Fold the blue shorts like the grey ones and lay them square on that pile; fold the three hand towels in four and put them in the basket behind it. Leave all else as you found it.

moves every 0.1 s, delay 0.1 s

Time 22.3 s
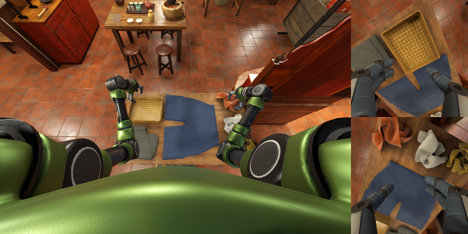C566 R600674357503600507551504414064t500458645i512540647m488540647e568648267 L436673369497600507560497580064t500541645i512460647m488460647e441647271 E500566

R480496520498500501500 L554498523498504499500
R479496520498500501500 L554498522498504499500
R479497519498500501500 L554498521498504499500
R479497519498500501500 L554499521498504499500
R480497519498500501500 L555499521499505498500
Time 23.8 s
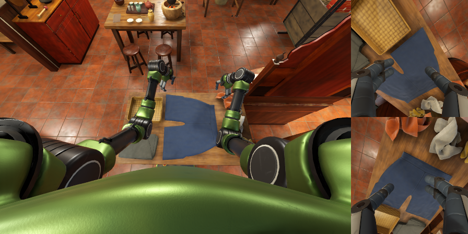C566 R582672375500600500551500414064t500458645i512540647m488540647e567643281 L487672389500600500570500572064t500541645i512460647m488460647e456636294 E500566

hold
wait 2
R498499499 L498499500
hold
hold
R499499499
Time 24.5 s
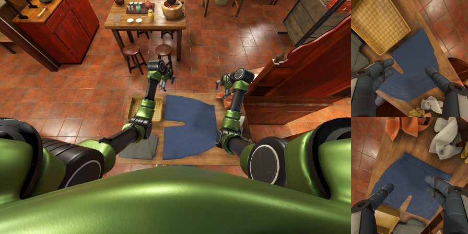C566 R581672375500600500551500414064t500458645i512540647m488540647e567643281 L486672389500600500570500572064t500541645i512460647m488460647e456636294 E500566

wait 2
R500500499 L499501499
R499504499e501504503 L499504498e500504501
R499510499e501510503 L499510498e500510501
R499517499e501518503 L499517498e500518502
R499523499e501523502 L499524499e500523502
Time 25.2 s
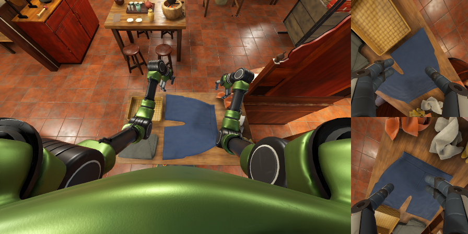C566 R581672375500600500551500414064t500458645i512540647m488540647e567642281 L486672389500600500570500572064t500541645i512460647m488460647e456635294 E500566

R500529499e500526501 L499529499e500526501
R500531499e500527501 L499532499e500527501
R499531498e500527501 L499532499e500527501
R499529498500500500500e500527501 L500529499e500527501
R499528498e500527502 L500527499e500526502
